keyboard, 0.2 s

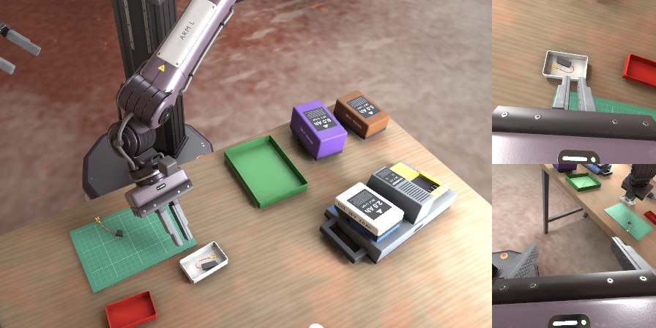R -460 606 833, 85 48 -20, -7 -28 -96, 110. L -85 729 466, 43 73 -53, -77 0 -63, 11. Camera 783, 4 74 67, 100 -5 0

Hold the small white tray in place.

L> d6 f3 s7 e1
